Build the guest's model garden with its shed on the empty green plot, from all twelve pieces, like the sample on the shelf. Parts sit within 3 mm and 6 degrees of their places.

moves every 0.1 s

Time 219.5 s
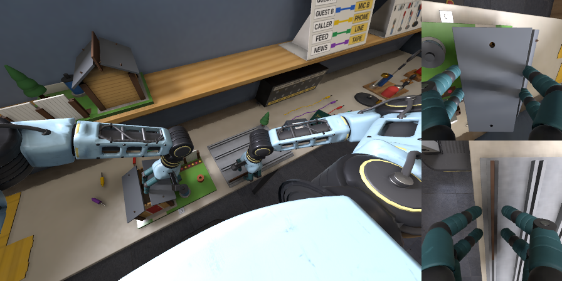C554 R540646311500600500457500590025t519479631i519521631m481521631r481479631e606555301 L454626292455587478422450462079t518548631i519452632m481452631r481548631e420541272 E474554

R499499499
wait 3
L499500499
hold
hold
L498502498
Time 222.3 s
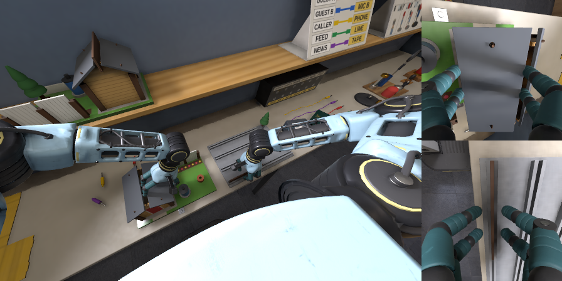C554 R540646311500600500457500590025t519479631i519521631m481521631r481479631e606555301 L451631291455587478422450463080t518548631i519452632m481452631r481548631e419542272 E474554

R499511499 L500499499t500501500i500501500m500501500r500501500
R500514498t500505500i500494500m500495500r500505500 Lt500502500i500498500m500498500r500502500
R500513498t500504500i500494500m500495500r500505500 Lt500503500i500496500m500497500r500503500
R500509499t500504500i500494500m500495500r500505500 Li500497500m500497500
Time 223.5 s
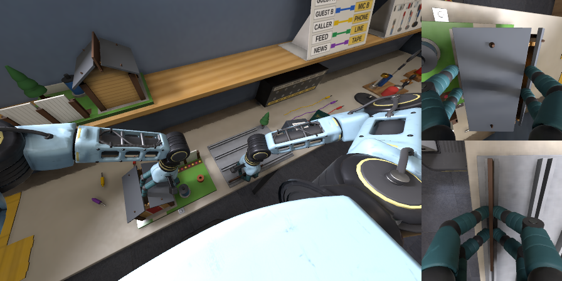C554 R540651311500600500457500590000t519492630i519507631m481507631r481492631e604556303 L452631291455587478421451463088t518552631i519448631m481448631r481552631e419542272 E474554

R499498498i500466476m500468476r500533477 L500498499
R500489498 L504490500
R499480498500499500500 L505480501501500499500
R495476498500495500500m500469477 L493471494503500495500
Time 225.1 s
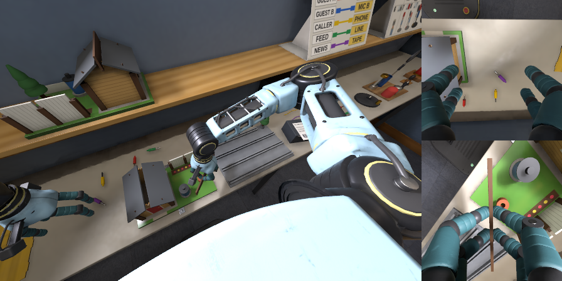C554 R493626301500600500406500535000t519492630i519506631m481507631r481492631e564552328 L402605261497600499410497457088t518552631i519448631m481448631r481552631e379545192 E474554

R449476481500477501500 L473494472501500496500
R448478483500477502500e444491501 L485496483500500498500
R447480485500476502500e446490496
R446483486500476502500
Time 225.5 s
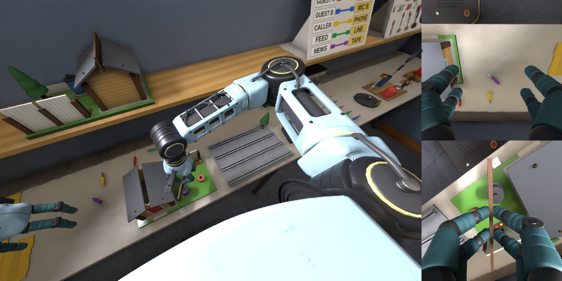C554 R474619296499600500400499507000t519492630i519506631m481507631r481492630e544549329 L396605256501600500410501457088t518552631i519448631m481448631r481552631e383553181 E474554

R445485486500477501500
R445487486500477501500
R445490486500477502500
R447494486500477502500
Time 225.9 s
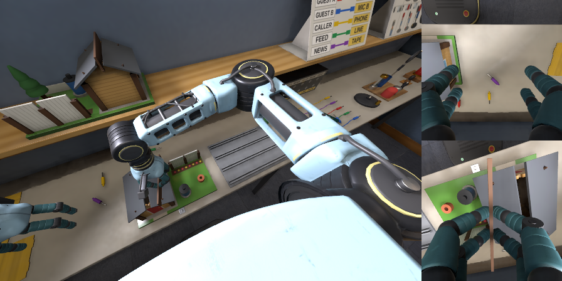C554 R454615291499600499402499479000t519492630i519506631m481507631r481492630e525549324 L396605256500600500410500457088t518552631i519448631m481448631r481552631e383553181 E474554

R452498488500478502500
R464502491500481502500t500520488i500467477m500468476
R478506494501486502500
R490506497501492502500
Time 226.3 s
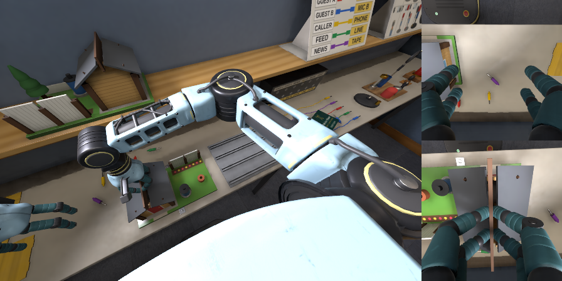C554 R442616288499600498409498458000t519492630i519506631m481507631r481492630e514551317 L396605256500600500410500457088t518552631i519448631m481448631r481552631e384553181 E474554

hold
hold
hold
hold
hold
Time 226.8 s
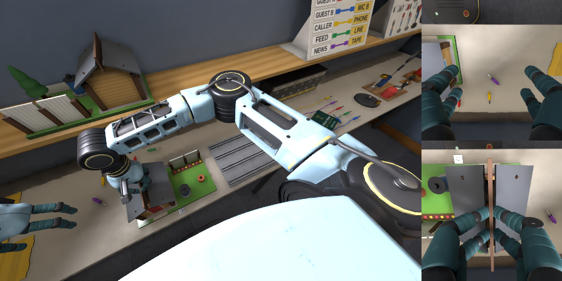C554 R441617288498600499410497457000t519492630i519506631m481507631r481492630e513551317 L396605256500600500410500457088t518552631i519448631m481448631r481552631e383553181 E474554

hold
R502499501 L502499500
R503499501 L503498500
hold
L502499500
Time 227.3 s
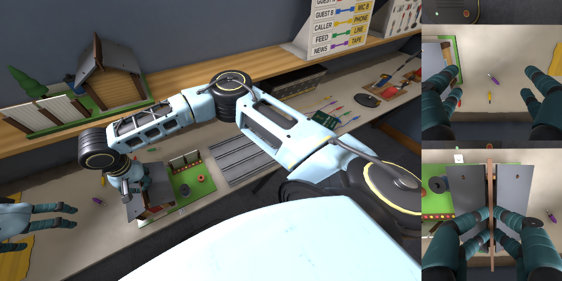C554 R441617288497600499410497457000t519492630i519506631m481507631r481492630e513551317 L397604256500600500410500457088t518552631i519448631m481448631r481552631e383552181 E474554

hold
R501500500
hold
R500502500500500499500
R500504501501501499500
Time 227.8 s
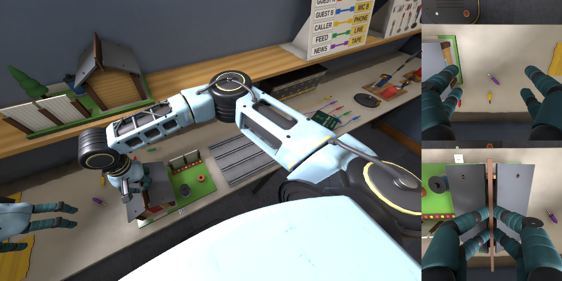C554 R441617288498600499410498457000t519492630i519506631m481507631r481492630e513552317 L397604256500600500410500457088t518552631i519448631m481448631r481552631e383552181 E474554

R500506501e495498497
R500506500e497498498
R501505500e499502499
R501505499t500520489i500468478r500532477e499504499
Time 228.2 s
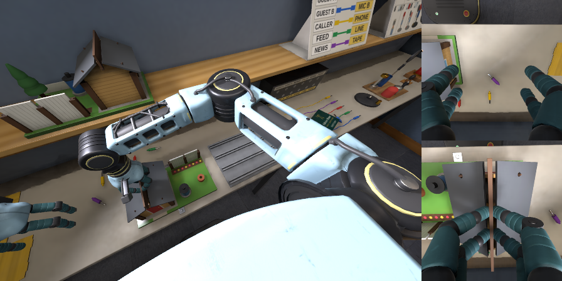C554 R441619288499600500409499458000t519492630i519506631m481507631r481492630e512551316 L397604256500600500410500457088t518552631i519448631m481448631r481552631e383553181 E474554

R502504499
hold
hold
R501500500
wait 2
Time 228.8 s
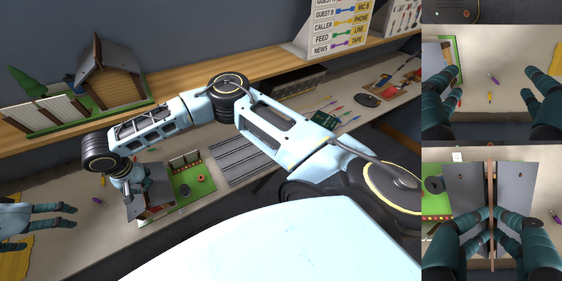C554 R441620288499600500409499458000t519492630i519506631m481507631r481492630e512552316 L397604256500600500410500457088t518552631i519448631m481448631r481552631e383552181 E474554

R501502500
R501504499
R501505499
R502505499
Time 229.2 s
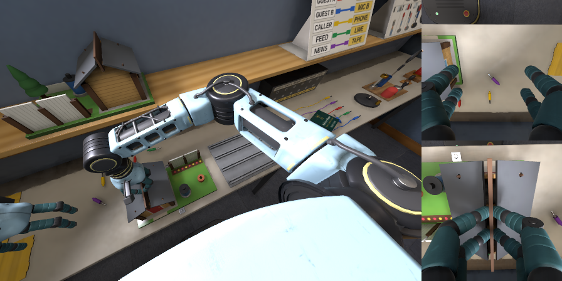C554 R441622288499600500409499458000t519492630i519506631m481507631r481492630e512553316 L397604256500600500410500457088t518552631i519448631m481448631r481552631e383552181 E474554

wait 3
R501500500m500467475
hold
Rt500515492i500475485m500474483r500526484
R501499499t500505498i500491496m500490495r500509496
Rt500499500i500501500m500501500r500499500
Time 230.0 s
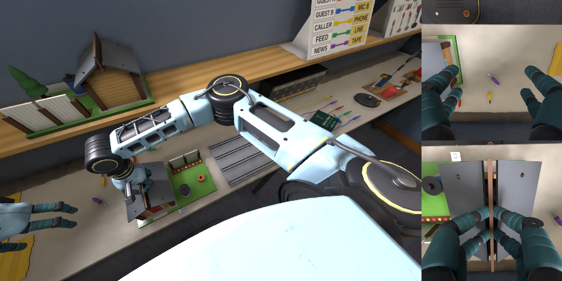C554 R441622288499600500409499458000t519491630i519507631m481507631r481492630e512553316 L397604256500600500410500457088t518552631i519448631m481448631r481552631e383552181 E474554

Rt500497500i500503500m500503500r500497500
R502497500t500495500i500505500m500505500r500495500
R502488500t500482500i500520499m500519499r500482500
R505478502500502500500t500474501i500528500m500527500r500474500
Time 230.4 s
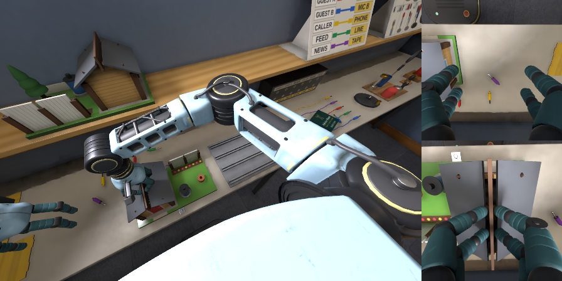C554 R441621288499600500409499458015t519483630i519514631m481515631r481485631e512553316 L397604256500600500410500457088t518552631i519448631m481448631r481552631e383552181 E474554

R518474511500508500500t500481501i500522500m500522500r500479500
R533477521500514501500m500512500e533484520
R546484531500518501500
R554490536500519500500t500499500
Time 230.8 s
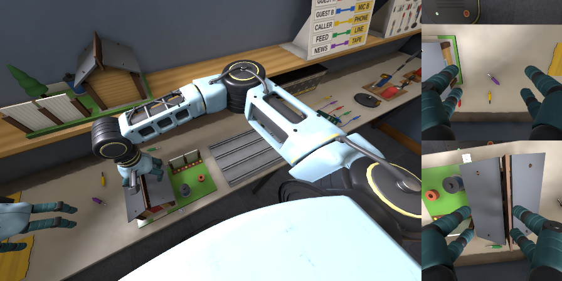C554 R450613295497600500405497470054t519465631i519535631m481535631r481465631e522547322 L397604256500600500410500457088t518552631i519448631m481448631r481552631e383552181 E474554

R557496539500519500500
R558499539500518500500
R558502539500517500500e564497511
R558503539500517499500
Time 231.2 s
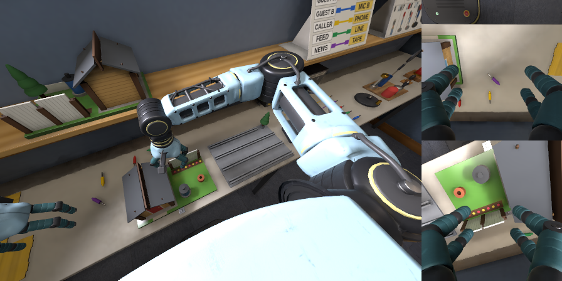C554 R469612308496600501400496492055t519464631i519536631m481536631r481464631e544546329 L397604256500600500410500457088t518552631i519448631m481448631r481552631e383552181 E474554

R558504540500517499500
R558504540500517499500
R558504540500517500500
R558505540500517500500
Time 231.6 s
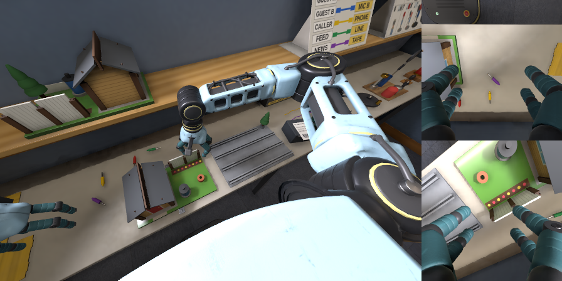C554 R488613322496600501401496512055t519464631i519536631m481536631r481464631e566547328 L396604256500600500410500457088t518552631i519448631m481448631r481552631e383553181 E474554

R558506540500517500500e555501482
R558507539501517500500e548500480
R557506539501516500500
R557506539501516500500
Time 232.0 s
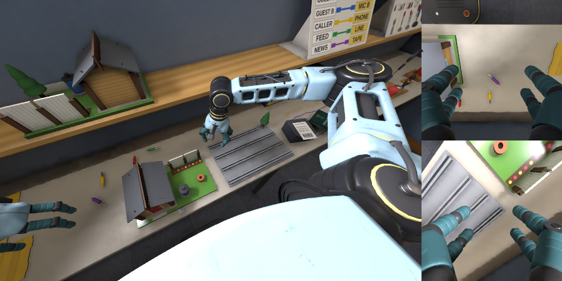C554 R508615336495600503405494532055t519464631i519536631m481536631r481464631e585547321 L396604256500600500410500457088t518552631i519448631m481448631r481552631e383552181 E474554

R558506539500517500500
R558506539500517499500
R558506539500517499500
R558505539501517500500
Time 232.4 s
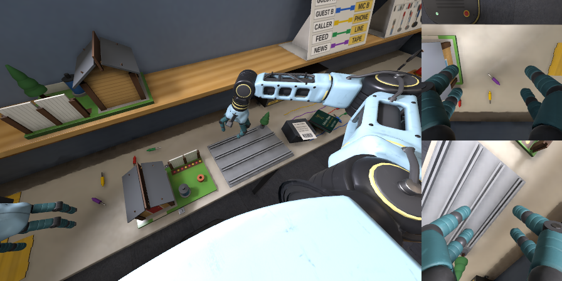C554 R528617350495600503414494550055t519464631i519536631m481536631r481464631e597549312 L396604256500600500410500457088t518552631i519448631m481448631r481552631e383552181 E474554

R558505538501517500500
R558505538501517500500
R558505539501517500500
R558504539501517500500
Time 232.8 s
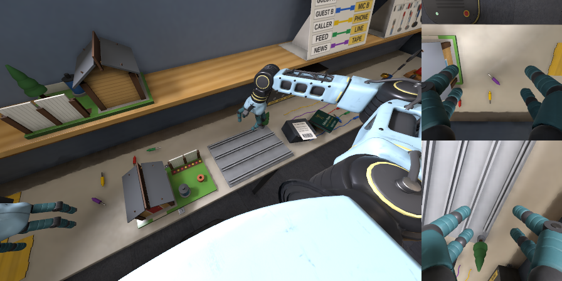C554 R548619364495600504426494567055t519464631i519536631m481536631r481464631e602551307 L396604256500600500410500457088t518552631i519448631m481448631r481552631e383552181 E474554

R557504539501517500500e502499499
R557505540501518500500e498499503
R556507540501519500500e493499508
R553509538501519500500
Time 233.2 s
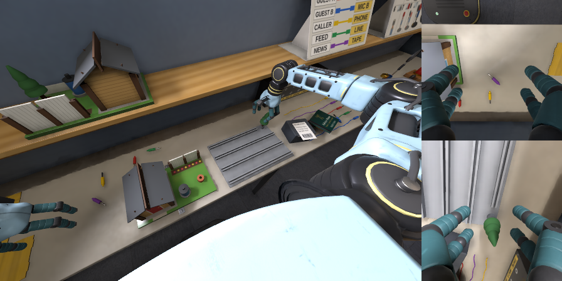C554 R567622377495600505442493581055t519464631i519536631m481536631r481464631e602551307 L396604256500600500410500457088t518552631i519448631m481448631r481552631e382552181 E474554

R541510530502516499500
R527511520502513499500
R514508510502508499500
hold
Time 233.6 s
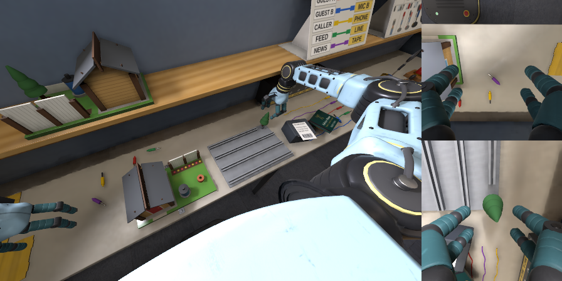C554 R579625386496600506456493589055t519464631i519536631m481536631r481464631e599552310 L396604256500600500410500457088t518552631i519448631m481448631r481552631e382552181 E474554

hold
hold
R500500499500500500500
hold
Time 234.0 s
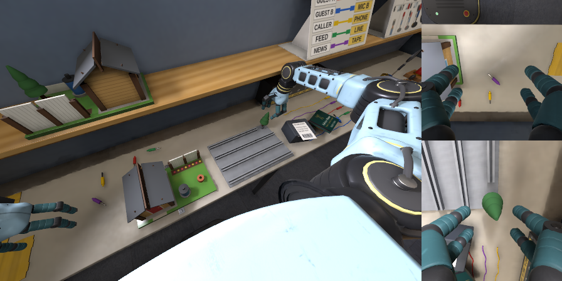C554 R579626386496600507457492590055t519464631i519536631m481536631r481464631e599552310 L396604256500600500410500457088t518552631i519448631m481448631r481552631e383552181 E474554

hold
R499507500t500505500i500495500m500495500r500505500
R499515501
R498523501t500505500i500495500m500495500r500505500
